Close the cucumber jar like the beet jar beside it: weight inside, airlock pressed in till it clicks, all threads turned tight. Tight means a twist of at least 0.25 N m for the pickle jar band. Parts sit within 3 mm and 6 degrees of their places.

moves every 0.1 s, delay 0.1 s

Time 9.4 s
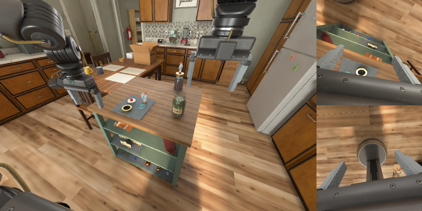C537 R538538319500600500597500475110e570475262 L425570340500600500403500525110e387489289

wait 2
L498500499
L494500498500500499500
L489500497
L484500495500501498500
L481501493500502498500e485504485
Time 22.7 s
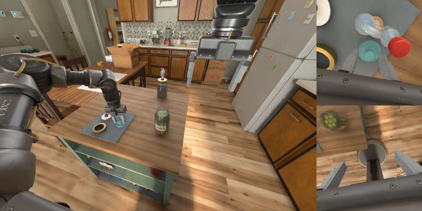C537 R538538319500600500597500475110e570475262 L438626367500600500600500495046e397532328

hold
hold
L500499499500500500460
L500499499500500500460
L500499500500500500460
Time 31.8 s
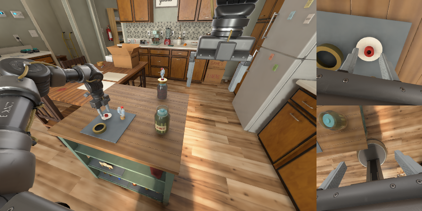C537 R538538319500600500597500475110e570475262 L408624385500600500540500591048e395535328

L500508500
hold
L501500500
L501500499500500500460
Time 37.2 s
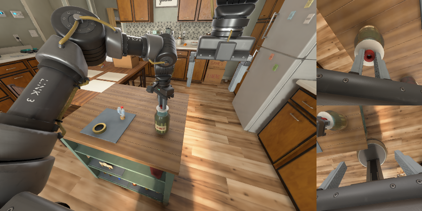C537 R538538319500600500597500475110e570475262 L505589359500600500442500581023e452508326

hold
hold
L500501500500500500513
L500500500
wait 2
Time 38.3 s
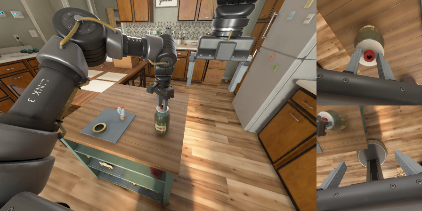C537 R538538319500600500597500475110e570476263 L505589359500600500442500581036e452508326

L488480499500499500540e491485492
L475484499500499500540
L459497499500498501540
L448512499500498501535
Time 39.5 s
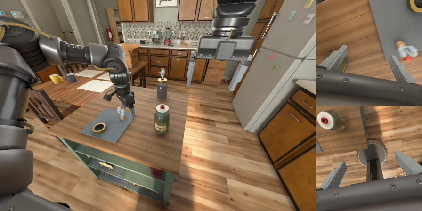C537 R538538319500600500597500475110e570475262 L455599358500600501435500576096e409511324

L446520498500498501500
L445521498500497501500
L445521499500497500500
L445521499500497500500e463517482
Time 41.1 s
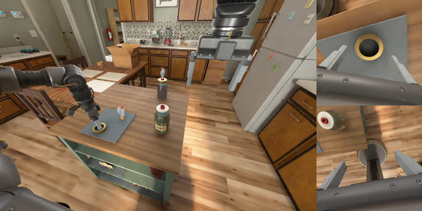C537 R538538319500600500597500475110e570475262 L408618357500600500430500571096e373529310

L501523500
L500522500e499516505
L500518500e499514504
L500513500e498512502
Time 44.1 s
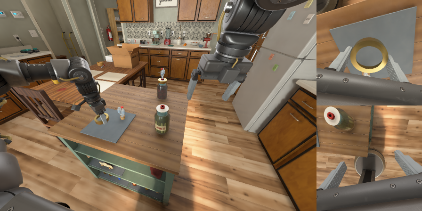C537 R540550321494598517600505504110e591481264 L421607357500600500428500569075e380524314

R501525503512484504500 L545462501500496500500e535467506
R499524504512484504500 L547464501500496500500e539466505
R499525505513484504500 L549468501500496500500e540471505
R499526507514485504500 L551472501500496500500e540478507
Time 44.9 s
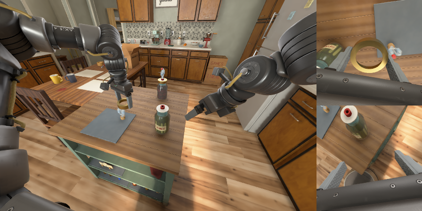C537 R539571325470585544588506548110e614497268 L459582358500600500420500559075e412501319

R491530512515488508500 L558493501500495500500e550496507
R489531514515489510500 L558499502500495499500e550502508
R487531516515491511500 L558503502500495499500e551505507
R485531517516493512500 L557507502500495499500
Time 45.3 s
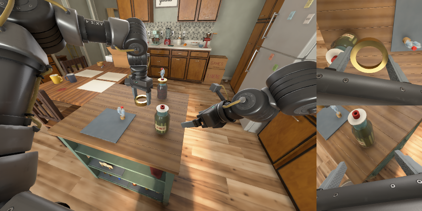C537 R535582330454571554578503563110e624514274 L482579359499600500416499554075e432499321

R483531519516494513500 L552508501500496500500
R483531520515494514500e516584508 L540507500500497500500
R483531520515494514500e512584503 L527505501501498500500
R482530521515495513500 L512502501
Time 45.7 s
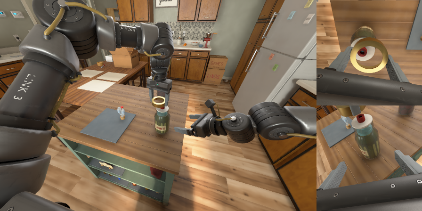C537 R529595337438550561571502570110e631543279 L502581359499600500413500549075e451502323

R479529521514496512500
R476524523510497510500
R475517524507498506500
R473512524
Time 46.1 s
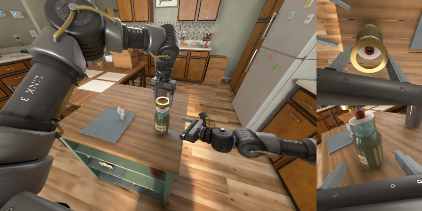C537 R521606345429529564567500574110e630571280 L506582359500600501412499548075e454503323

R472509523e472510521
R473507522500500501500e472507520
R476507520e475505517
R481507517e478505514
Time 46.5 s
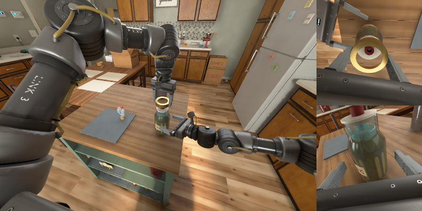C537 R511610354428525564566500575110e619577288 L505582359500600501412499548075e454503323

R485505514
R488504511
R490503508
R494501504
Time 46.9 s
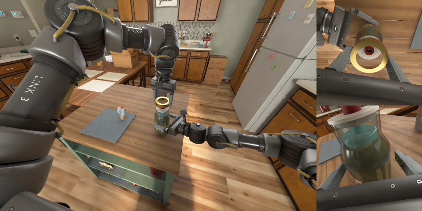C537 R504613360427525564566500575110e612579292 L505582359500600501412499548075e454503323

hold
R500500500
R500500500
hold
R500500500500500500460 L500503500
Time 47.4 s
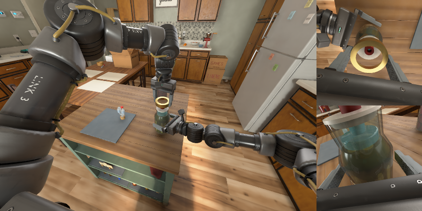C537 R503613362428525564566500575110e610579293 L505582359500600501412499548075e454503323

R500500500500500500460 L500510500
R500500500500500500460 L500515500499500500500
R500500500500500500460 L500517500
R500500500500500500460 L500515500
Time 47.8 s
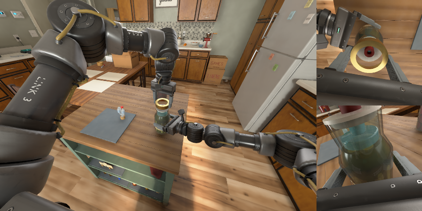C537 R503613362427525564566500575091e610579293 L506585359500600500412500548075e454505325

R500500500500500500490 L500513500
R500500500500500500490 L500511500500500499500
R500500500500500500490 L500510500
L500507500
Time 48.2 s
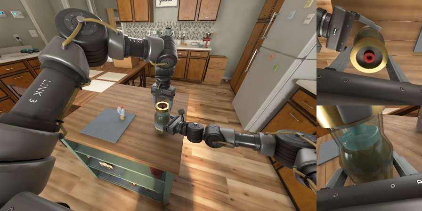C537 R503613362427525564566500575091e610579293 L506591360500600500412500548075e453508327

hold
L499503500
hold
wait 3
L499504500500507500500e501497499
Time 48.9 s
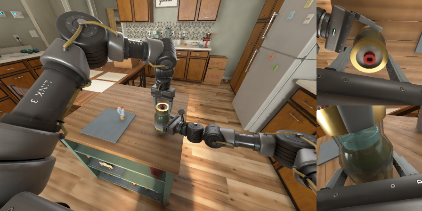C537 R503613362427524564566500575091e610580293 L506592360500600500412500548075e453509327

L499504500500516500500
L499504500500528500500
L499504500500537500500
L499504500500547500500
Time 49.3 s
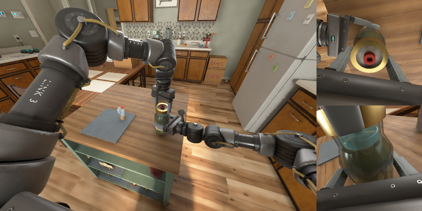C537 R503614362427524564566500575091e610580293 L506592360500600500427500569075e453508327

L499504500500554500500e505491493
L499504500500557500500e503494495
L499504500500559500500e501499499
L498504501500558500500e500501501
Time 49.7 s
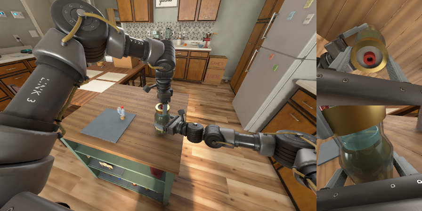C537 R503613362428525564566500575091e610580293 L506592360500600500491500600075e455505324

L498503501500558500500e500502502
L498503501500558500500
L498503501500559500500e500501501
L499503501500558500500e499502501
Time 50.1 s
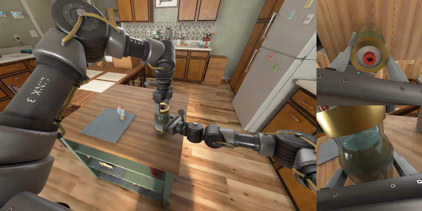C537 R503613362428525564566500575091e610580293 L506593359500600500564500577075e455505324

L499503502500558500500
L499503502500558500500e499501501
L499503502501559500500
L499502502501558500500e498502502
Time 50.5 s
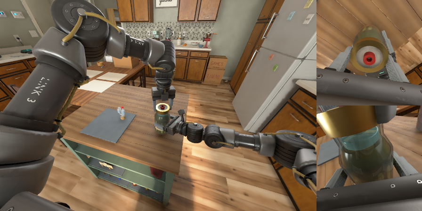C537 R503614362428524564567500575091e610580293 L506593359499600500600501508075e455504324

L499502502500558500500e498503502
L500502502500558499500
L500502502500558499500e499501501
L500502501500559499500e499501500
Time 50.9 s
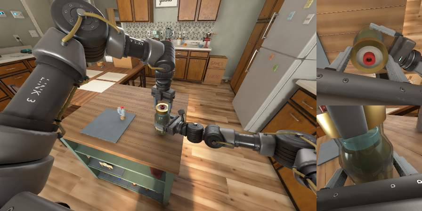C537 R503614362428525564566500575091e610580293 L505593359500600500577500436075e455504324

L500502501500559500500e498502501
L500501501500558499500e499501501
L500501501500559499500e498502502
L500501501500559500500e499502502
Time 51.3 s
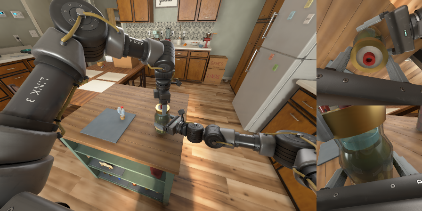C537 R503613362427525564566500575091e610580293 L505593359500600500508500400075e455504324

L500501501500558500500e499502502
L500501501500551500500
L500501500500544500500
L500500500500534500500
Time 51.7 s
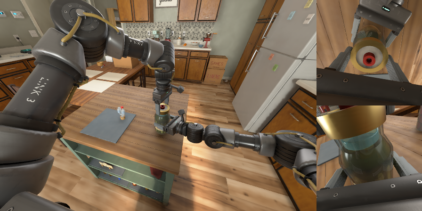C537 R503613362427524564566500575091e610580293 L505593359500600500439500421075e454504324

L500500500500525500500
L500500500500514500500
hold
hold
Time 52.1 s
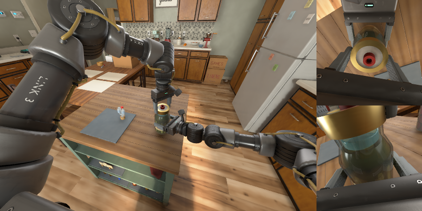C537 R503613362427524564566500575091e610580293 L506593359500600500418500443075e455503322

hold
L500500500500500500511
hold
hold
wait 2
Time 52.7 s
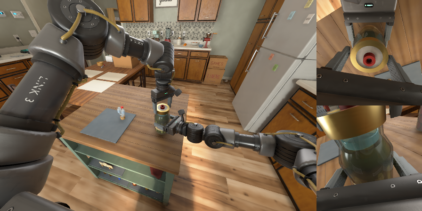C537 R503613362427524564566500575091e610580293 L506593359500600500418500443086e455502322

hold
L500500500500495500500
L500500500500488500500
L500500500500478500500
L499500500500468500500
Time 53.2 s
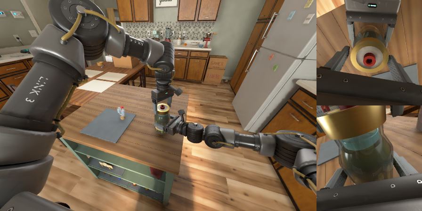C537 R503613362427524564566500575091e610580293 L506593359500600500424500435086e455503323

L500500500500459500500
L500500500500453500500
L500500500500449500500
L500499500500446500500
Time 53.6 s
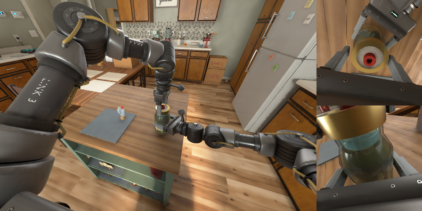C537 R503613362427525564566500575091e610580293 L506593360500600500471500404086e454506325

L500500500500445500500
L500500500500446500500
L500500500500446500500e499505503
L500500500500446500500e500500500
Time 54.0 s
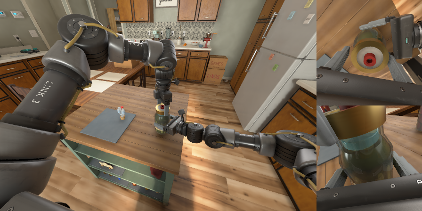C537 R503613362427525564566500575091e610580293 L506593360500600500544500410086e453510328

L500500499500446500500e501499499
L500500499500446500500e501498499
L500500500500446500500
L500500500500446500500e501499499
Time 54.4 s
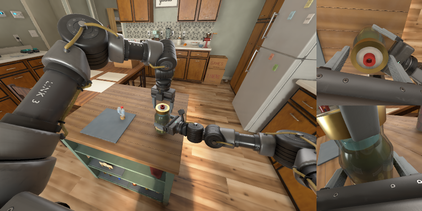C537 R503613362427525564566500575091e610580293 L506593359500600501593500464086e453510328

L499500500500446500500
L500499500500446500500e501497498
L500500500500446500500
L500500500500446500500e501498499
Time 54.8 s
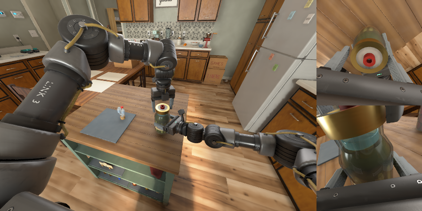C537 R503613362427525564566500575091e610580293 L506593360500600500593500536086e453511328

L499501499499446500500e500500500
L500500500500446500500e501497498
L500500500500448500500
L500500500500453500500e500500500
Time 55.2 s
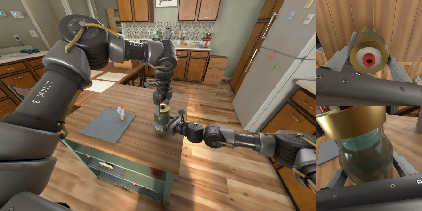C537 R503613362427525564566500575091e610580293 L506593360500600500545500589086e453511328

L499500500499461500500e500498499
L500500500500471500500
L500499500500481500500
L500500500500491500500
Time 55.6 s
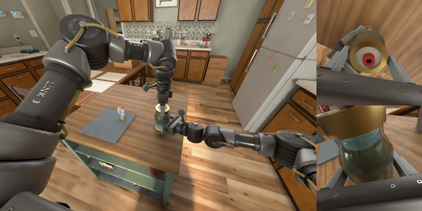C537 R503614362427525564566500575091e610580293 L506593360500600500497500600086e453510328

hold
hold
L500500499500500500484
hold
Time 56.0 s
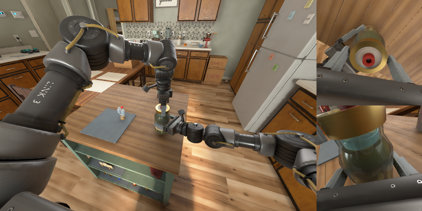C537 R503614362427525564566500575091e610580293 L505593360500600500493500600086e453511328

L500500500
hold
hold
L500500501500500500491
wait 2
L500501501500508500500
L500502501500517500500
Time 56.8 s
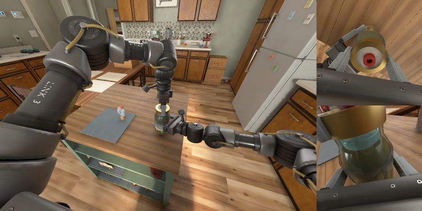C537 R503614362427525564566500575091e610580293 L505593359500600499492501600075e453511328

L500502501500528500500
L500502501500537500500
L500502501500545500500e503490493
L500502501500550500500
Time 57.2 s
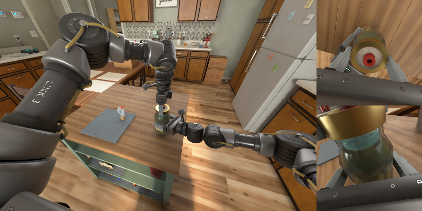C537 R503614362428525564566500575091e610580293 L505593360500600500526501597075e453510328

L500501501500553500500
L500501501500554500500
L500501500500554500500e501495496
L500501500500554500500e499499499
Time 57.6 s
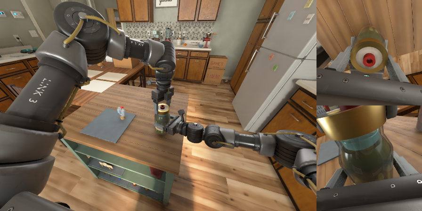C537 R503613362428525564566500575091e610580293 L505593360499600500582501558075e455505325

L500501500500553500500
L500501500500553499500e498500500
L499501500500553499500e498500501
L499500500500553499500e496502502
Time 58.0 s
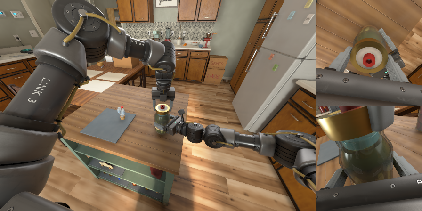C537 R503613362428525564566500575091e610580293 L506594360499600500599501489075e455504324

L499500500500553499500e497500501
L499500500500552499500e497502502
L499500500500549499500
L499500500500545500500e498501501
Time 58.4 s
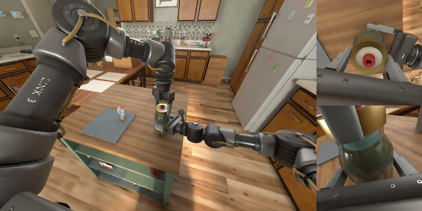C537 R503613362428525564566500575091e610580293 L506594359500600501567501426075e455505324

L499500500500539500500
L499500501500534500500
L501500501500528500500e500499499
L501500500500523500500e498503502
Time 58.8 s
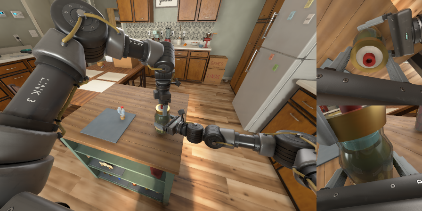C537 R503613362429525566568500573091e610580293 L506594359500600500520500402075e455504324

L500500500500516500500
hold
hold
hold
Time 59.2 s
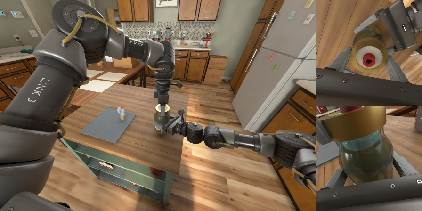C537 R503613362429525566568500573091e610580293 L506594359500600500501500400075e454505324

L500500500500502500513
hold
hold
hold
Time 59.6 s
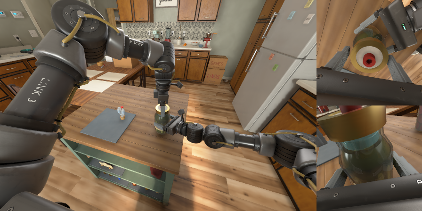C537 R503613362428525565567500574091e610580293 L505594359500600500500500400088e454505324

hold
hold
L500493500
L500484500
L498472501500499500500
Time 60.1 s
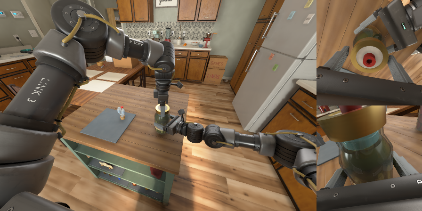C537 R503613362428525564567500575091e610580293 L505593359500600500499500400088e454505324

L494466502500496500488
L483474506500491500500
L472490509500485500500
L464503512500482500500
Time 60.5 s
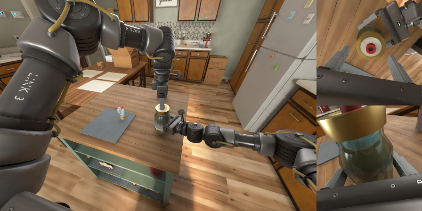C537 R503613362428525564566500575091e610580293 L503582361500600500504500400082e453499320

L462508512500481500500
L462510512500481500500
L463511512500480500500
L464510512500481500500
